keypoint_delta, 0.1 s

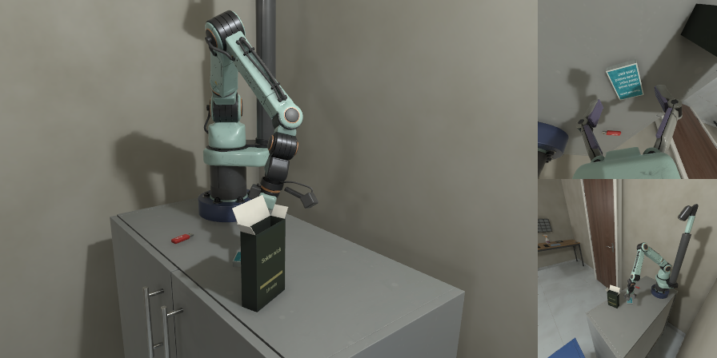R -26 354 827, -26 96 3, -13 0 -99, 74. Camera 412, 0 27 96, 100 0 0

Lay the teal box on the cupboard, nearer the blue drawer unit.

R495520501
